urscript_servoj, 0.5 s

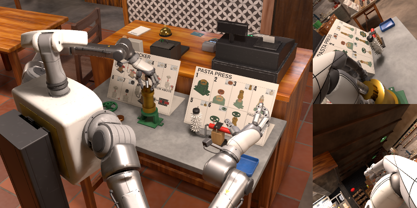R joints -33 53 37 127 -114 1 -109, 452 -436 448, 79 62 2, 55 -72 43, 104, tips 9 -10 133, 25 112 135, 7 113 135, -11 113 131. L joints 62 68 -66 111 87 -47 -6, 635 220 215, 0 2 -100, -50 87 1, 33, tips 15 -26 134, 25 -75 135, 6 -75 135, -11 -47 60. Torso joints 809. Base. Camera -427 -936 1174, 57 59 -56, 69 -72 -6
servoj([-0.5725, 0.9262, 0.6385, 2.2229, -1.9900, 0.0199, -1.9096]) # right
rq_move(0) # right
set_thumb([0.009, -0.010, 0.133]) # right
set_index([0.025, 0.112, 0.135]) # right
set_middle([0.007, 0.113, 0.135]) # right
set_ring([-0.011, 0.113, 0.131]) # right
servoj([1.0898, 1.1922, -1.1559, 1.9433, 1.5212, -0.8198, -0.1018]) # left
rq_move(175) # left
set_thumb([0.015, -0.026, 0.134]) # left
set_index([0.025, -0.075, 0.135]) # left
set_middle([0.006, -0.075, 0.135]) # left
set_ring([-0.011, -0.047, 0.060]) # left
set_torso([0.809])
set_base([0.000, 0.000, 0.0000])

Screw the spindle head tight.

servoj([-0.5768, 0.9284, 0.6402, 2.2236, -1.9887, 0.0165, -1.9084]) # right
servoj([1.1705, 0.9461, -1.0258, 1.4773, 2.0674, -1.4575, -1.3319]) # left
rq_move(212) # left
set_thumb([0.015, -0.042, 0.130]) # left
set_index([0.024, -0.067, 0.133]) # left
set_middle([0.006, -0.069, 0.133]) # left
set_ring([-0.011, -0.046, 0.061]) # left
set_base([0.000, 0.000, -0.0002])
